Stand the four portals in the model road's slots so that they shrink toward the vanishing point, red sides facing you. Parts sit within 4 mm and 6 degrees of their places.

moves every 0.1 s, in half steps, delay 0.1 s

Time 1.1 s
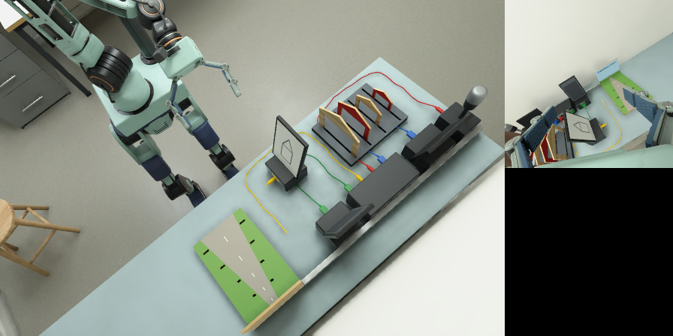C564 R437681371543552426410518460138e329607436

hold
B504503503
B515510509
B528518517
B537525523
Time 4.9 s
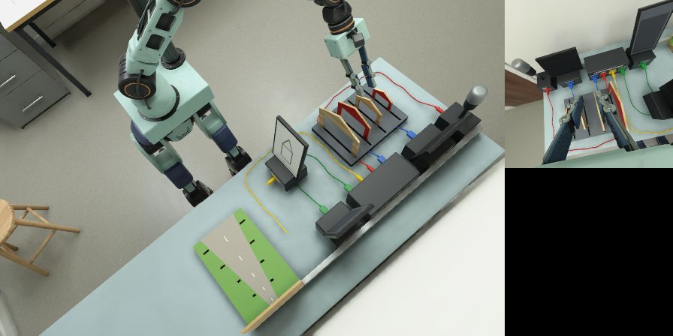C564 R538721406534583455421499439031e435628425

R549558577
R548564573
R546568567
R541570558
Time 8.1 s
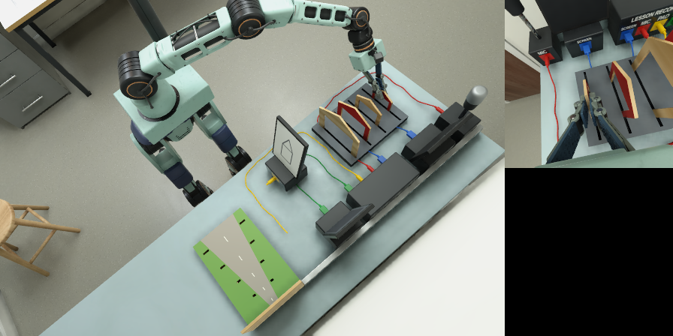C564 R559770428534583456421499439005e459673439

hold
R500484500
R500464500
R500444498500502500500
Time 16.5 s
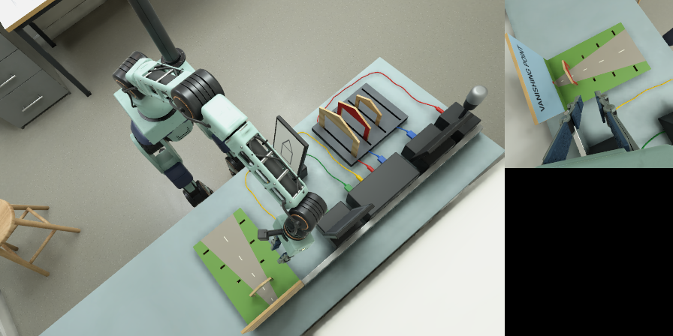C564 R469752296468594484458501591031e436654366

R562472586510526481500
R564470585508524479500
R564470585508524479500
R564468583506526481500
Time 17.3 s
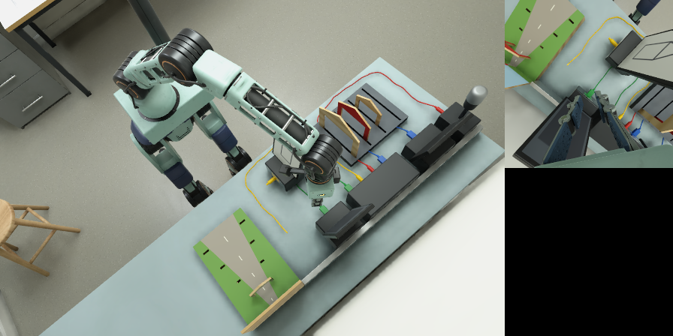C564 R497739332494600499496501600031e434638380

R562472586500528482500
R562474588500528482500
R560476588498528482500
R558480588498528482500
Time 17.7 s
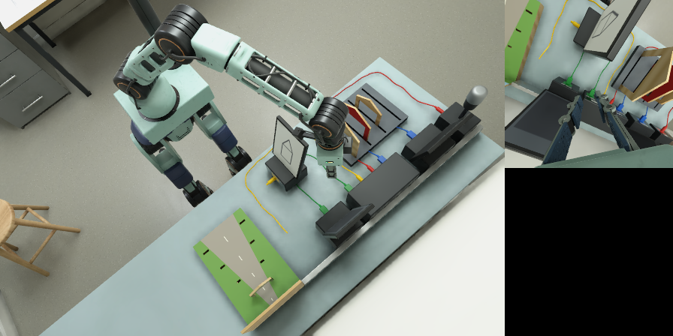C564 R511733351507600498517501599031e434632390

R554484591496528482500e499478564
R550490591496528480500e498480571
R549496595494528481500e498482571
R547500593492528481500e498488573
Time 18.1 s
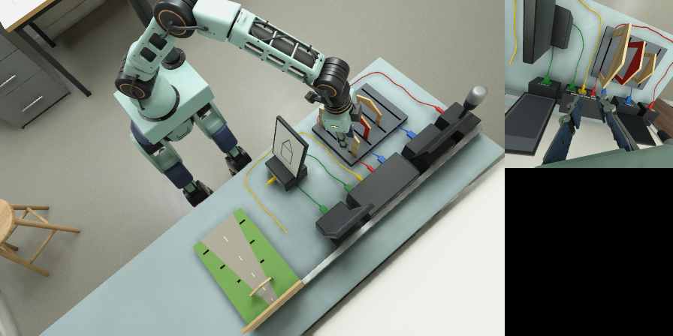C564 R523730370520598492537500593031e434628403

R543506594490526481500
R539512596490526479500
R535518597488526479500
R530526593486526479500
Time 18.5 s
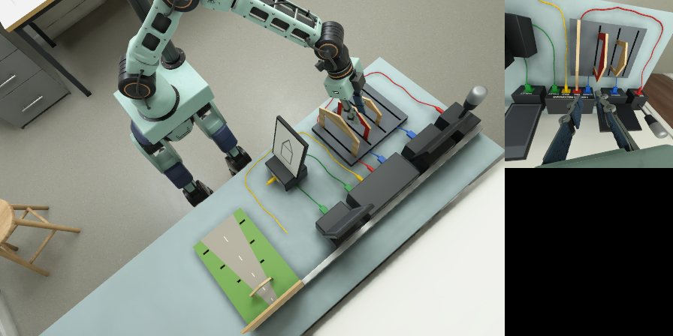C564 R532732390531593479555500583031e434626420

R528532593486526481500
R525536596484524482500
R522540592482524482500
R517540581484522482500
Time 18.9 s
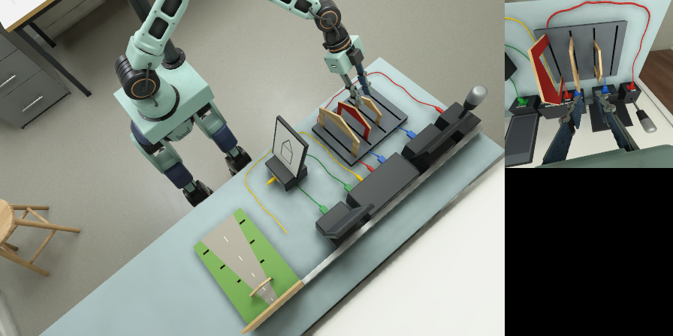C564 R538739410538585463569501572031e436634445

R513538561486520485500
R508530535489514489500
R506524517493508493500
R504522504498504496500
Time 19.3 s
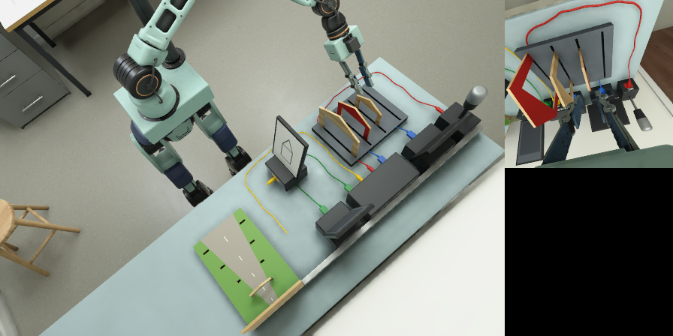C564 R541746422540577449578501562031e436650465

R504522496
hold
R500504500
hold
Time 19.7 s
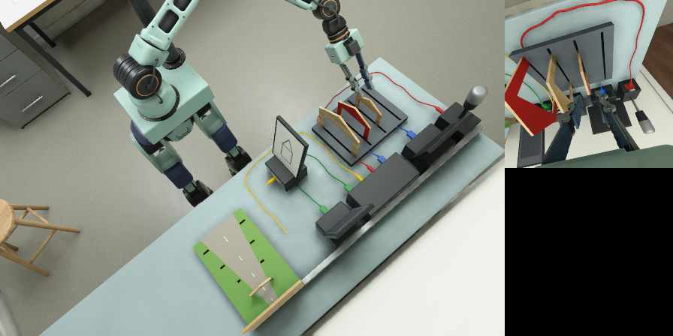C564 R542750422540576449579500561031e437654467

hold
R506518495
R509536491
R513552487
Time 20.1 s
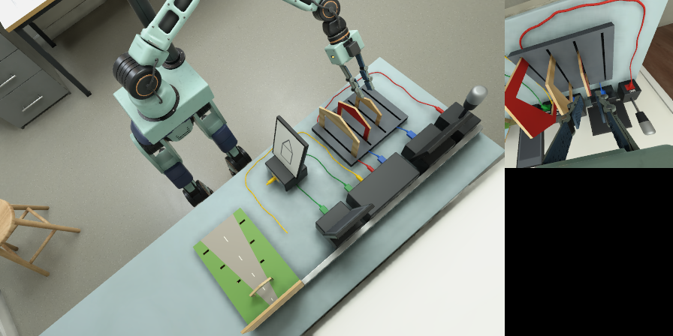C564 R542752421540576449579500561031e438654467

R513552487
R509548487
R507538489
R506524495
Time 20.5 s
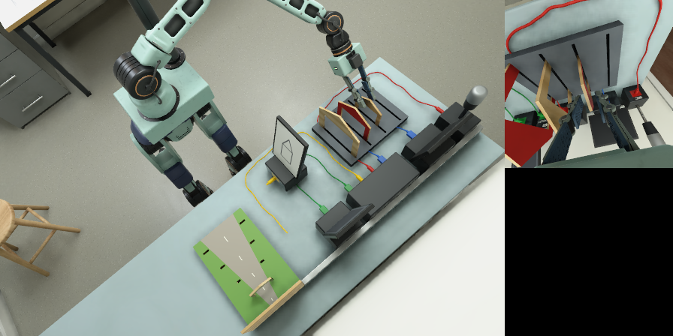C564 R544763418540576449579500561031e442662466

R504512498
hold
hold
R500500500500500500469
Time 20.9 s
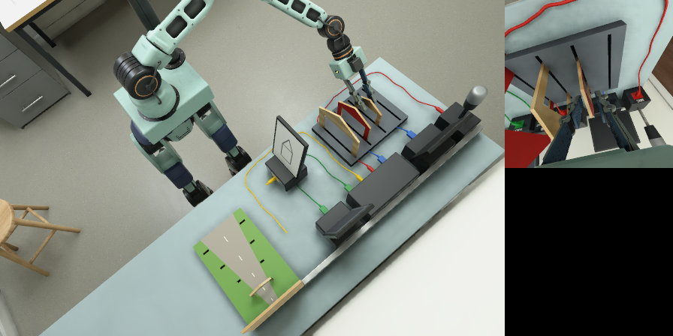C564 R545765418540576449579500561031e444665466

hold
hold
hold
hold
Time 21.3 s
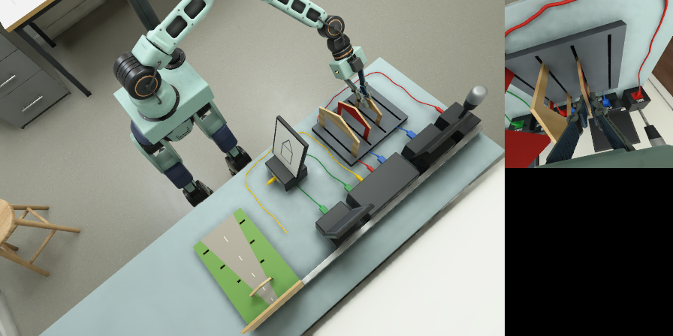C564 R545765418540576449579500561006e444665466

R500500500
hold
hold
R500484502
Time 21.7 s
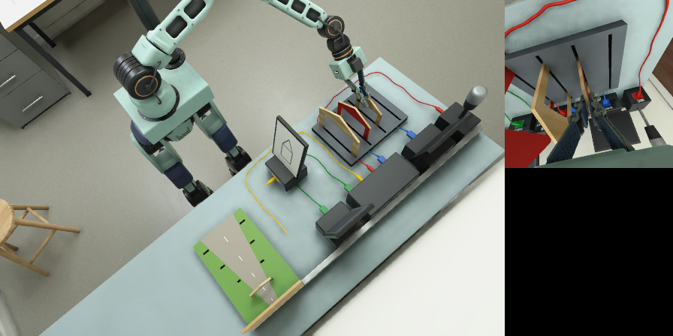C564 R545765418540576449579500562005e444665466

R500464500
R500442500
R500428498
R501412490500498500500
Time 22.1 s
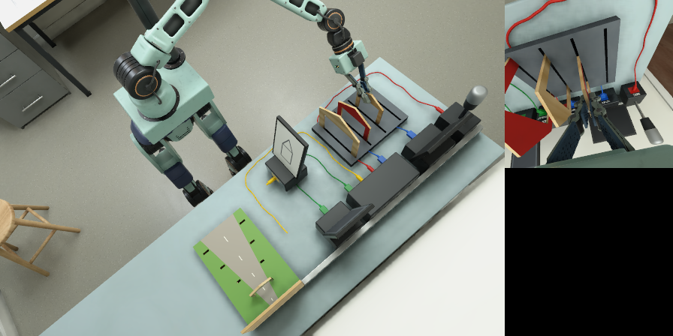C564 R545756418540576449579500562005e442660465

R502398482502496502500
R498396468504492504500
R497402454505486506500
R495410440505480506500
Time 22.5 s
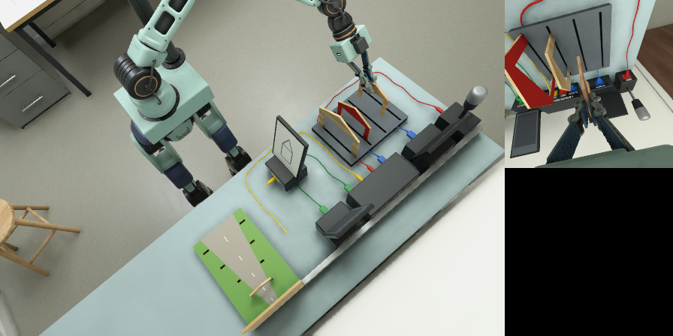C564 R545735413541578452576500565005e437645459

R494420428507478507500
R489434417509474509500
R482448407509472509500
R475464404507470509500
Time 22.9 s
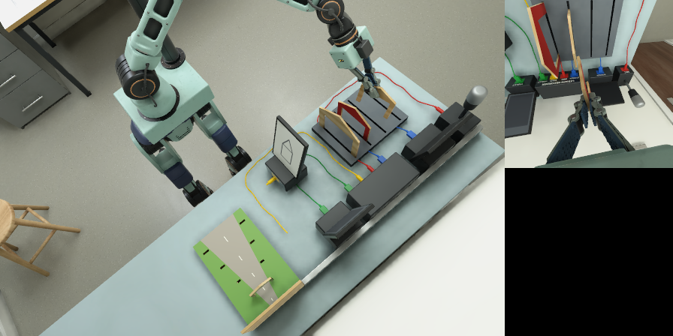C564 R542719396544582464563500578005e432629440

R469474403505470509500
R463488403505470509500
R459496402505470509500
R455504402503470508500
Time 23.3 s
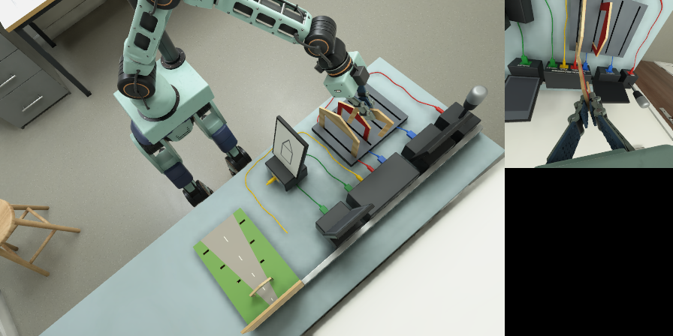C564 R535715376545587478544500590005e426620417

R451510405503470508500
R445516405501470506500e476498426
R441520408500470504500e474502430
R440522412500470502500e472504431
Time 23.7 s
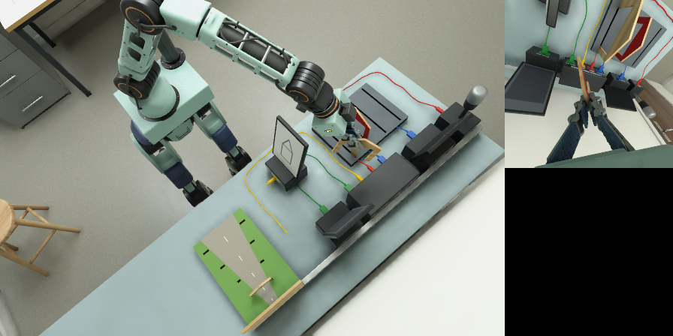C564 R524717356544589490523500597005e421619400

R438524414500472502500
R434528417500472500500
R433530419500472500500
R429532421500474498500
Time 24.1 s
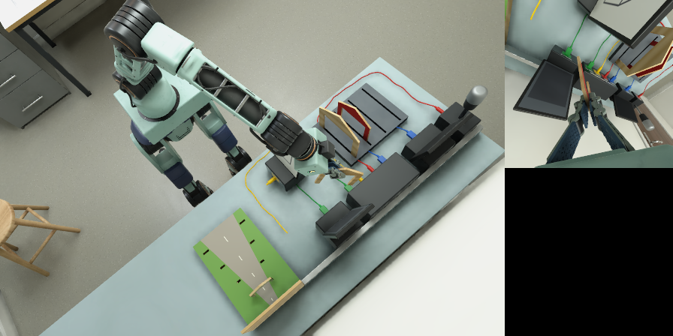C564 R510723338545589499503499600005e414620385

R427534424500474496500
R425534426500474496500
R426532428500474496500
R422534430501474494500
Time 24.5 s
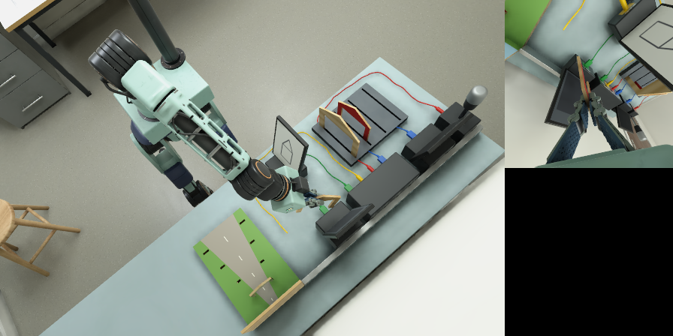C564 R494730322546588508483499599005e406624370

R422534430501476492500
R420536432503476492500
R418536435503476494500
R417536437503476492500
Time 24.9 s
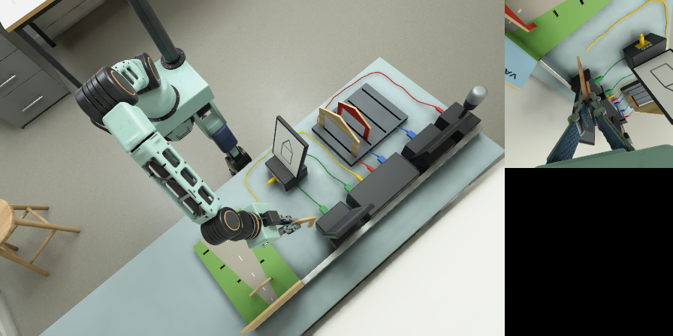C564 R476737307549585519465499594005e397631356

R417534439503478492500
R417536441503478492500
R415536441503478492500
R413536441505478491500
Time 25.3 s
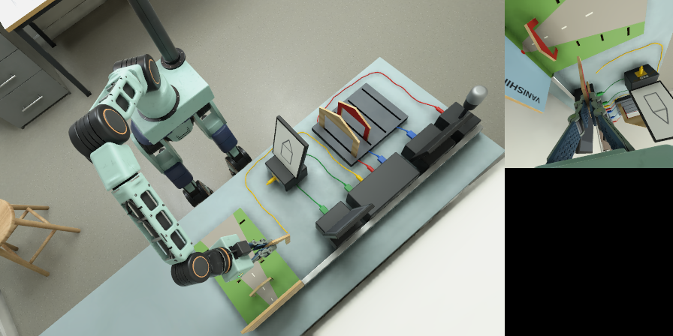C564 R458745295550581530449500586005e387644343

R418534447505480493500e477578454
R429532456506488495500e482568466
R442526464504494496500
R461522478
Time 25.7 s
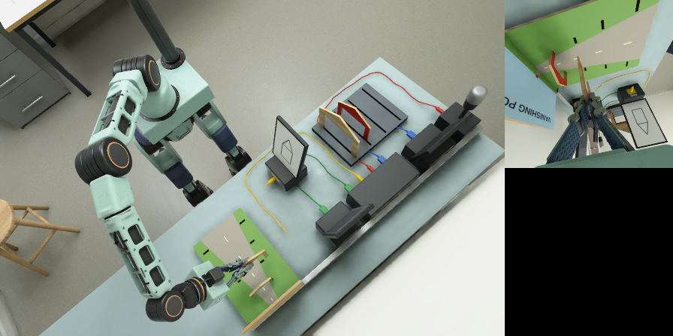C564 R441752284550577539439499580005e381660333

R479518488500500498500
R494520497500500500500
R500520498
R502514500
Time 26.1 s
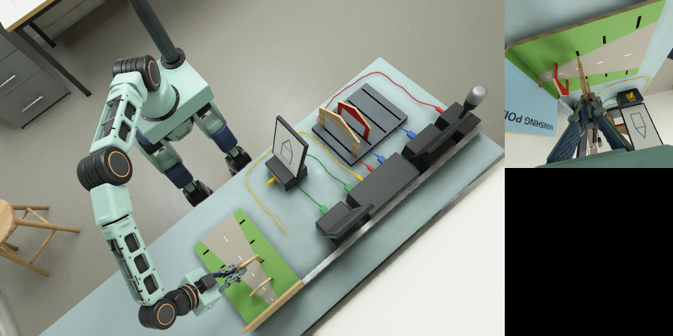C564 R437756282551576540439499579005e379666331

hold
R500500500
hold
hold
R500506502
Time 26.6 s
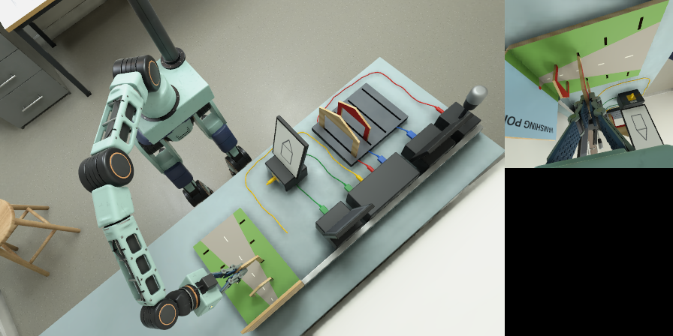C564 R437757282551577540439499579005e379667331

R502512502
R502516500
R502516498
R500518500
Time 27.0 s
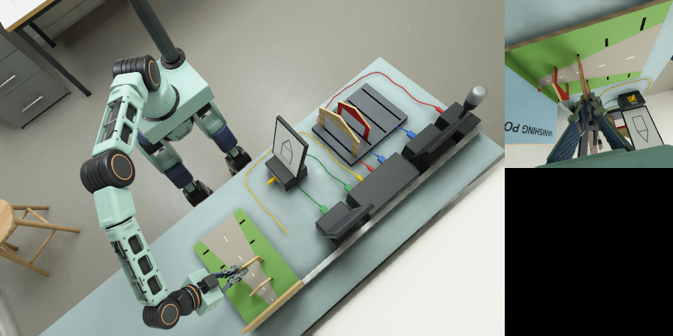C564 R437760282551576540439499579005e379668330

R500520500
R500514500
hold
hold
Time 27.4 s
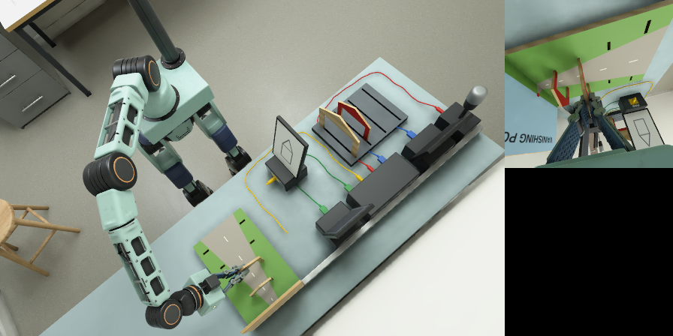C564 R437763282551576540439499579005e379671330

hold
hold
R498510500
R498518500
R500516500
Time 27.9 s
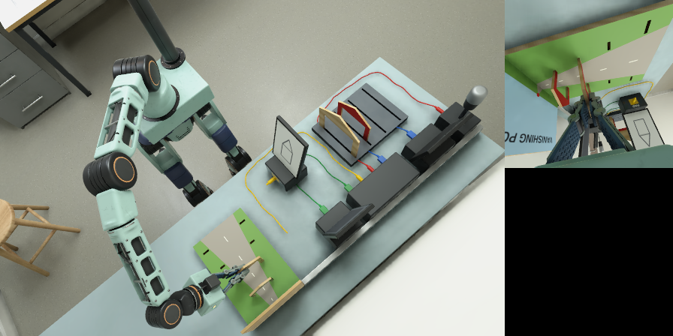C564 R437764282551577540439499579005e379671329

R500506500500500500510
R500500500500500500504
hold
R500500500
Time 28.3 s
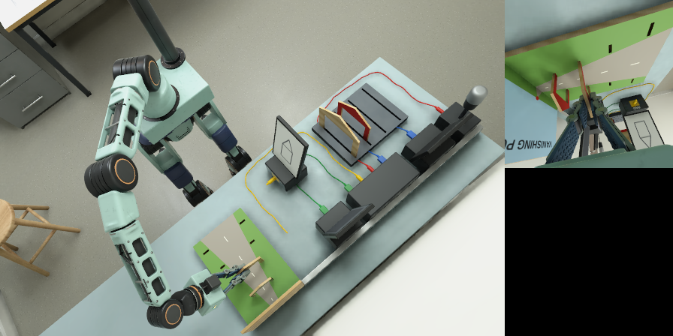C564 R437766282551576540439500579013e379672329

hold
hold
hold
hold
